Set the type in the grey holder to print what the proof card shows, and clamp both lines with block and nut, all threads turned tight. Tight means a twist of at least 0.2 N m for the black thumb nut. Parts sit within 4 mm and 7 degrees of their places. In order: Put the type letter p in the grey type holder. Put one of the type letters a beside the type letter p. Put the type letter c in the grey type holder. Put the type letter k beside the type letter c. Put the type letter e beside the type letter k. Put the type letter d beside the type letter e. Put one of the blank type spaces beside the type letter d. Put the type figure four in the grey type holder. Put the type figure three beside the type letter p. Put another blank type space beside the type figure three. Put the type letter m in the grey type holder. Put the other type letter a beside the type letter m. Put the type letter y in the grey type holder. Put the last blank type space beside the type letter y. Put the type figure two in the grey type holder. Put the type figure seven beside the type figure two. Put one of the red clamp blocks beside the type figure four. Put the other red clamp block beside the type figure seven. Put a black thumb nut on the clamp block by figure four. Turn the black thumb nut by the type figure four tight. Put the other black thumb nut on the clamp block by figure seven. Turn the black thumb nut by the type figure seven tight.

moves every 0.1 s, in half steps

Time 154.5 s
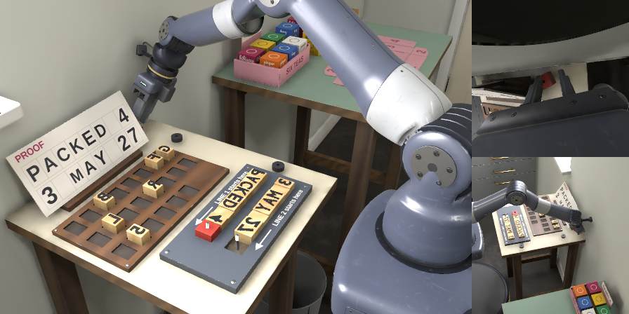C535 R439647490452587489536531588034e520553445

R497512493
R500508498
R504504501
R508502502
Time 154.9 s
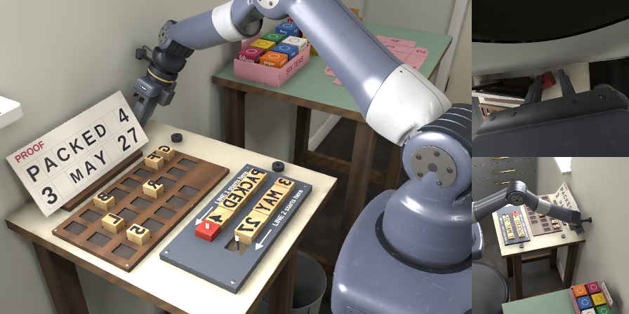C535 R439648489452587488536531588034e519554445

R513502505
R521500507
R527500510
R530500511
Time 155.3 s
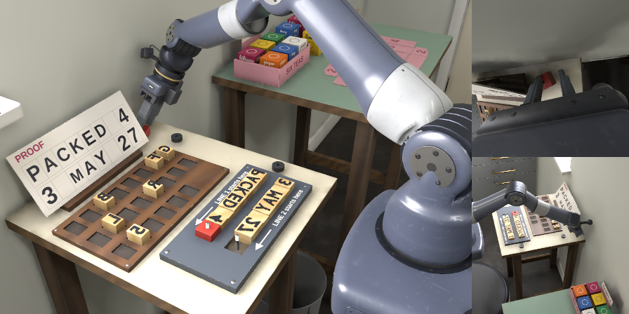C535 R444648491452587488536531588034e521552446

R532500511
R532502511
R527502508
R521500507
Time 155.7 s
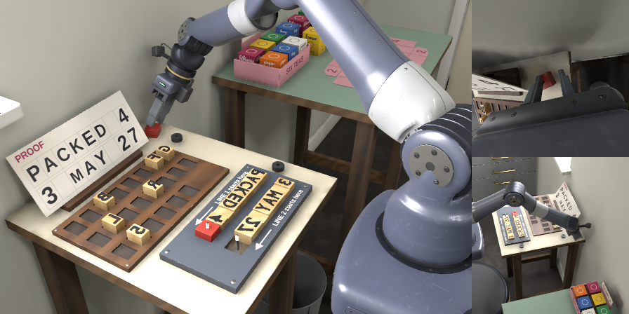C535 R450648493452587488536532588034e525550447

R513500505
hold
hold
hold
R500492498501498496510
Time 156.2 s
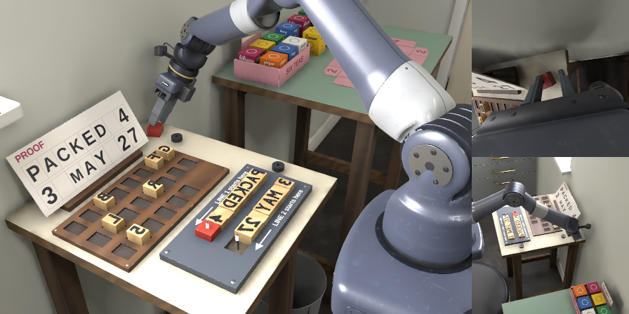C535 R451648494452587488536532588034e525550448

R500482498504494491500
R501478494508490481500
R500480490512486472500
R501486488513482468500
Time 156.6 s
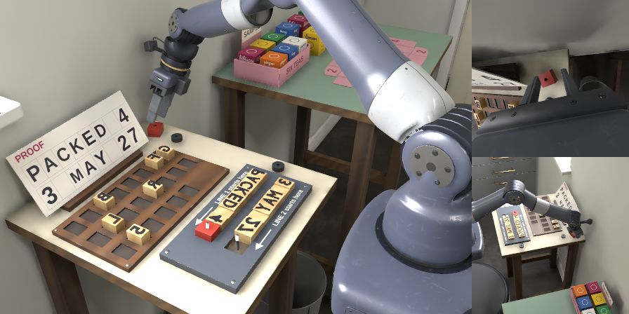C535 R450645493465593490532522592044e523550445

R499492487511482470500
R499494485511484470500
R499498485513484470500
R501498488512484472500
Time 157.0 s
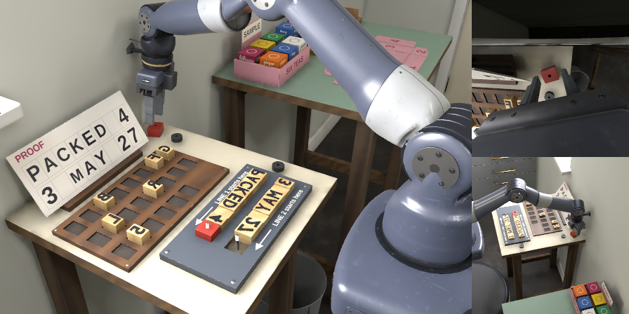C535 R450644490489599496523507597044e516554441

R500498490509486475500
R501498494505492485500
hold
hold
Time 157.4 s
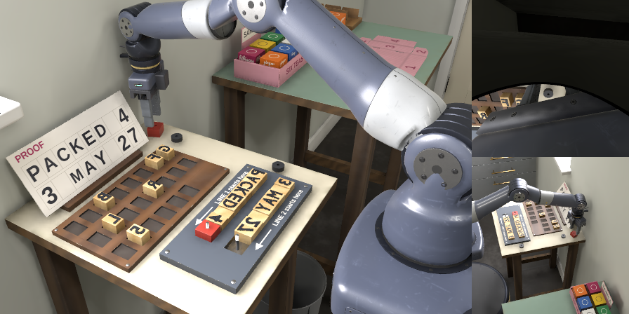C535 R450644489501600500517500599044e512557440

hold
hold
R504520501
R506538501500498502500
R506534501
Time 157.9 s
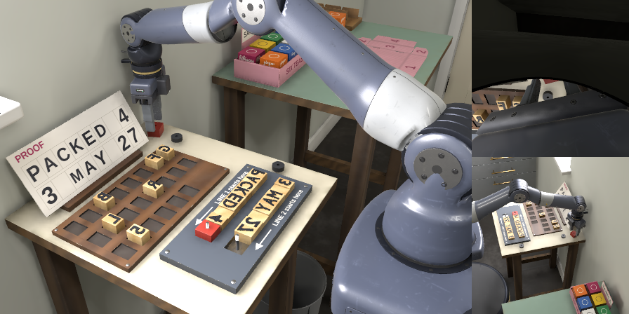C535 R450648489501600499516500599044e512558440

R504516499
R502506498
hold
hold
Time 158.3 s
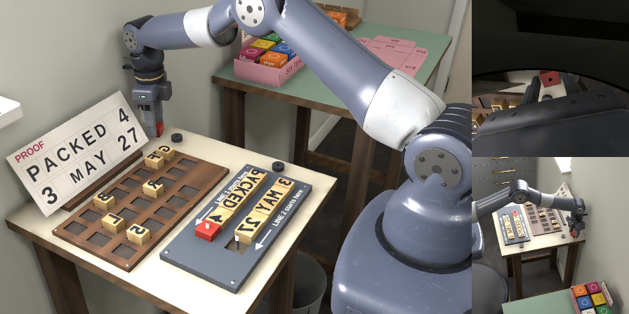C535 R451651489500600499516500599044e512559441

R500498500500500500481
hold
hold
hold
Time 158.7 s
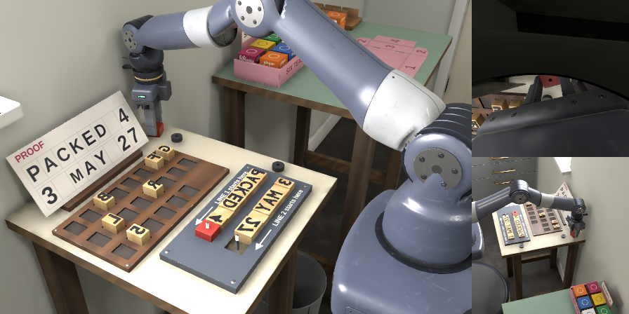C535 R450651489500600499516500599034e512559441

hold
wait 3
R502468498
R505440497
R512438482500492500500
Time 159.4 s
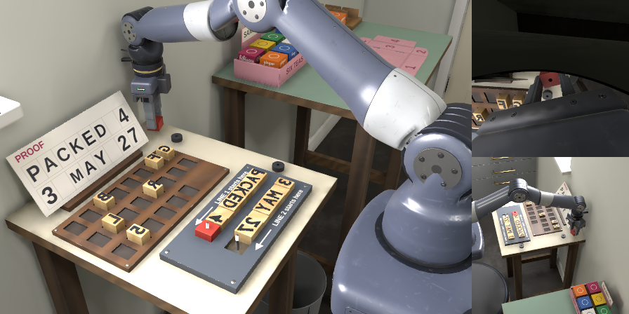C535 R451644489500600500516500599034e513556440

R520452461500484500500
R532466437500476500500
R542478417500470500500
R546490408500468500500
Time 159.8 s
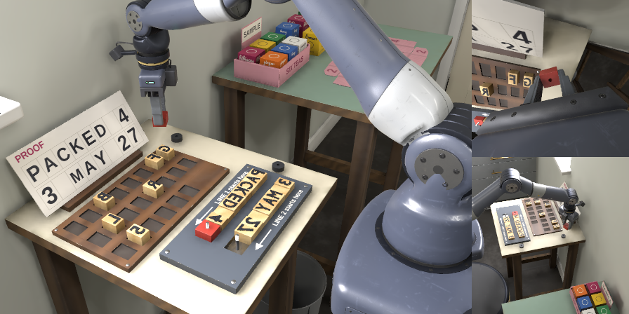C535 R456637479500600500502500600034e519541431

R546496410500468498500
R546498408500468498500
R546498408498468500500
R546498408498468500500
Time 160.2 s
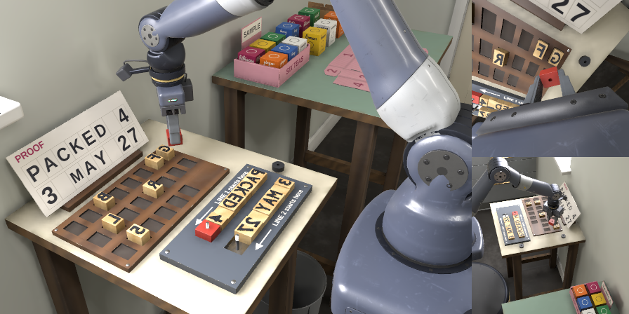C535 R467636456500600500474500597034e526528420

R546498410500470500500
R546498410500470500500
R546498408498468500500
R544498409498468500500
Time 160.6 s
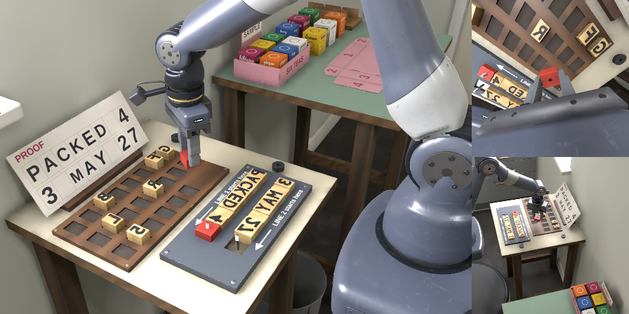C535 R477636436500600500452500588034e534520409

R546500408500468500500
R546500410500468500500
R546498410498468500500
R546498410498470500500
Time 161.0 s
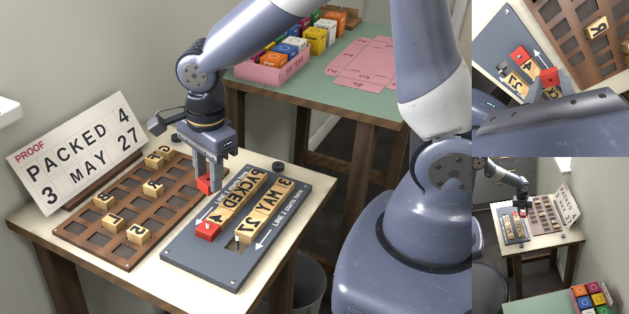C535 R486636418500600501434500575034e542514399

R544498409498470500500
R540500417498470500500
R536502426500472500500
R529504443500480500500
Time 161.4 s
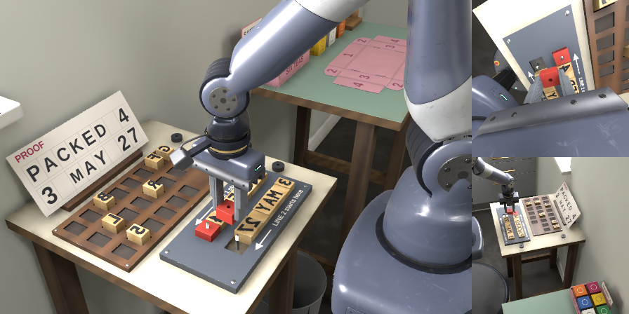C535 R497636397500600501417500556034e549511392

R520506461498488500500
R510510482498494500500
R503514497
hold
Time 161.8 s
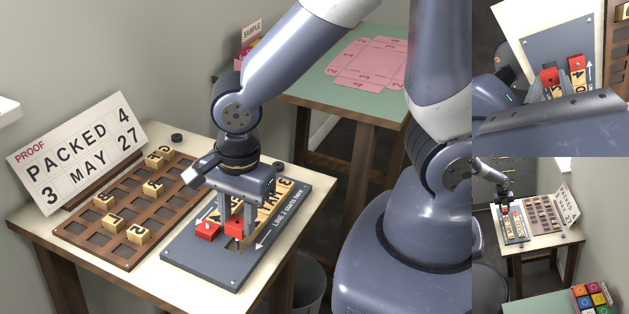C535 R499639392500600500414500551034e548511390

R502502500
hold
hold
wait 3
R499500504
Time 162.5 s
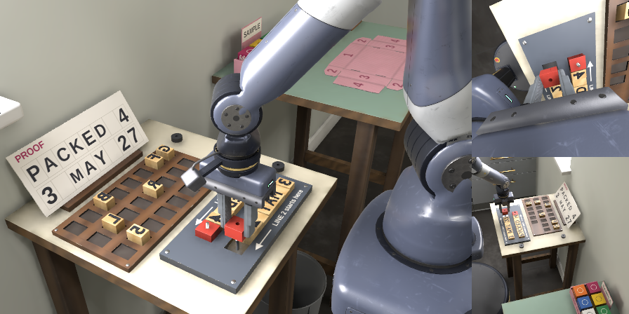C535 R499639392500600500414500551034e548511390

hold
hold
hold
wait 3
R502502500
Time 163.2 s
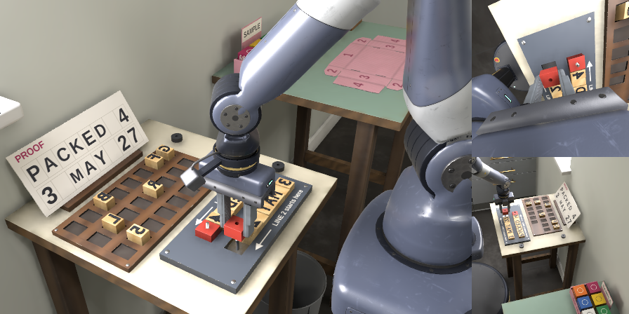C535 R499639392500600500414500551034e548511390

R502506500
R500506500
R500502502
R500500500
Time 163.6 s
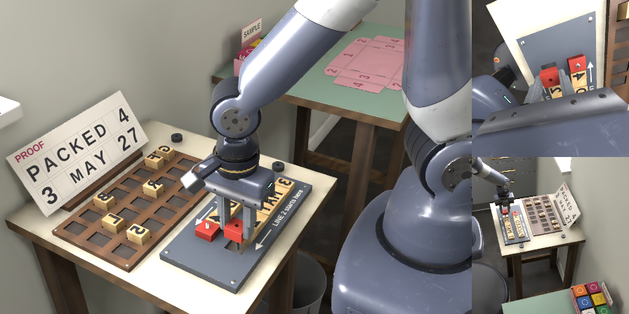C535 R499640392500600500414500551034e547512390

R503502497
R502504498
R502504502
hold
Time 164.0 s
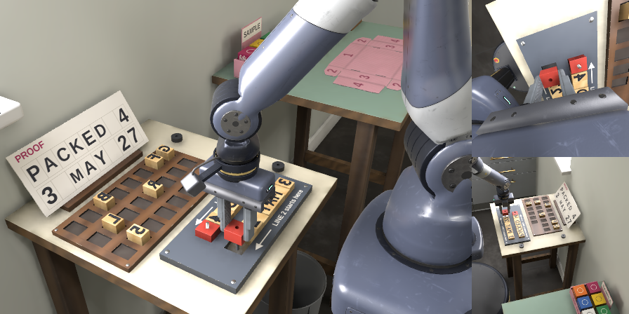C535 R499641392500600500414500551034e546512390

hold
hold
R502506502
R503512505
R500510502
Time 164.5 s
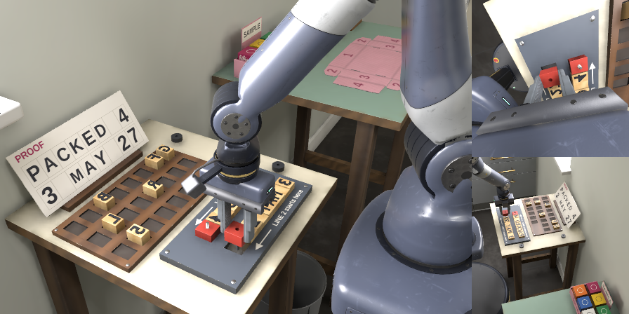C535 R499643392500600500414500551034e545513391

R498504498
R500502498
R504502501
R503500503
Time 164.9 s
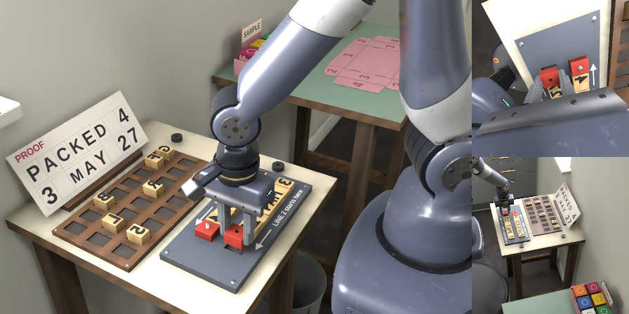C535 R499644392500600500414500551034e544513390

R499500504
R498500500
R501500496
R502502498
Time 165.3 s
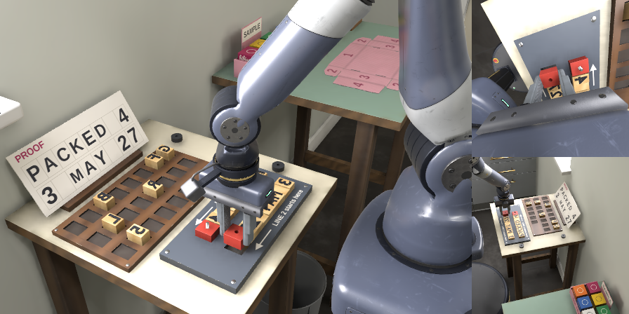C535 R499644392500600500414500551034e543513390

R502504502
R502504502
hold
hold
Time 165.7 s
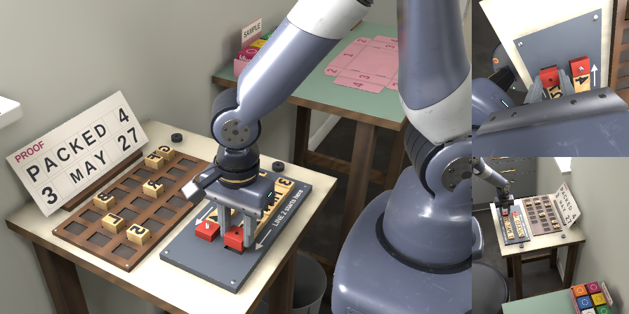C535 R499645392500600500414500551034e543513390

hold
R502506502
R500514502
R500512502
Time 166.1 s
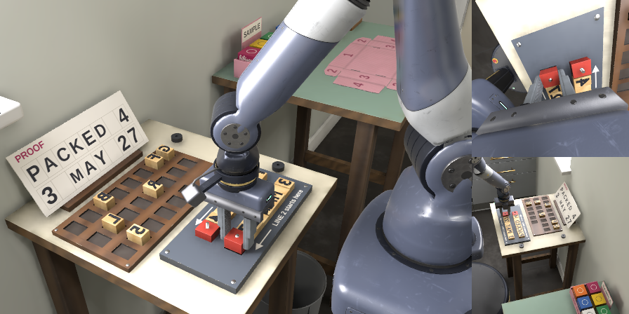C535 R499647392500600500414500551034e541514391

R498504502
R502502500
R504502499
R504504499
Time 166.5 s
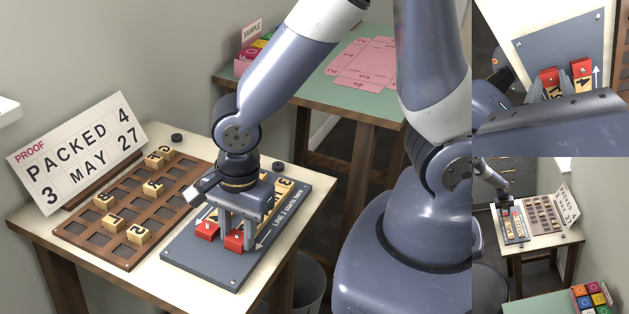C535 R499647392500600500414500551034e541514391

R502504500
R500506502
R500510502
hold
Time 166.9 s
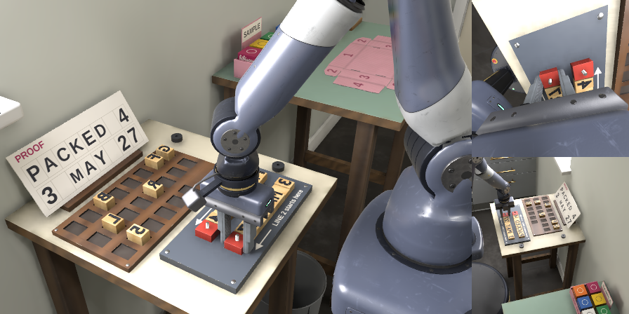C535 R499648392501600500414501551034e539515391

hold
R502502500500500500510
hold
R502496500
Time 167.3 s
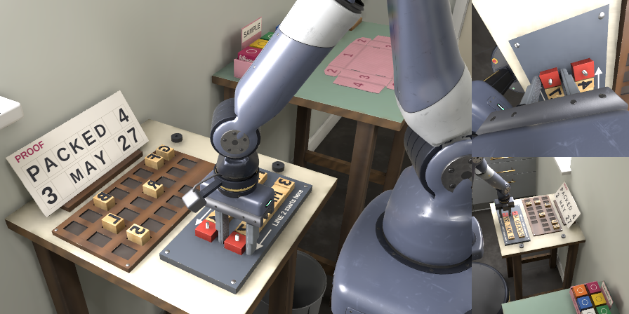C535 R499649392501600500414501551044e538515391

R502464500
R503436505500498500500
R512448529500494500492
R521474556500488500500
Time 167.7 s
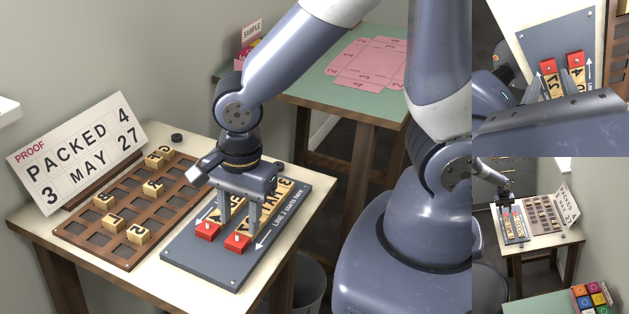C535 R500639394501600500413501549043e548511391

R528490580500482500500
R535496593500480500500
R538500598500480500500
R538500600502478498500
